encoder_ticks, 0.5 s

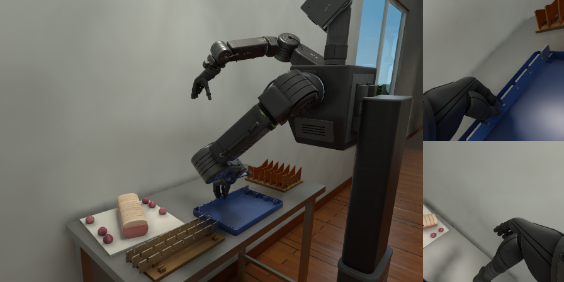R joints 123 4 -110 81 -90 69 -102, 565 69 484, 0 0 -100, 100 0 0, 81, tips 13 -10 103, 18 89 104, 3 90 105, -11 90 102, -24 88 86. L joints 42 26 -87 92 5 -54 77, 470 14 50, 4 -9 -100, -97 24 -6, 0, tips 12 -33 105, 18 -46 106, 3 -45 104, -11 -40 102, -24 -40 92. Torso joints 921. Base. Camera -287 906 572, 67 -71 -23, -73 -69 2
3453,2092,793,2969,1019,2836,885,81,13,-10,103,18,89,104,3,90,105,-11,90,102,-24,88,86,2520,2345,1059,3100,2105,1431,2923,0,12,-33,105,18,-46,106,3,-45,104,-11,-40,102,-24,-40,92,921,0,0,2048

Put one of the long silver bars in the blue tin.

3453,2092,793,2969,1019,2836,885,81,13,-10,103,18,89,104,3,90,105,-11,90,102,-24,88,86,2511,2332,1059,3064,2105,1454,2921,0,12,-46,100,17,-38,104,3,-45,104,-10,-38,101,-24,-40,92,921,0,0,2048
